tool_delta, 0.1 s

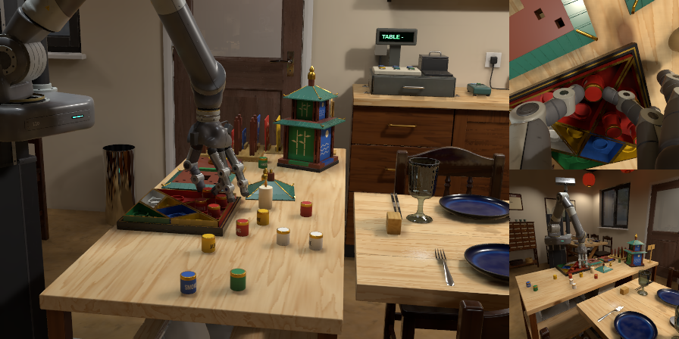R -115 458 1576, 0 100 1, 83 1 -56, 24, tips 0 -26 175, 30 95 177, 0 21 177, -30 95 176. Base. Camera 515, 0 25 97, 100 -2 0

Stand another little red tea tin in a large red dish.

R500500500500500500485t500510497i500500500m500486495r500500500 B500500500
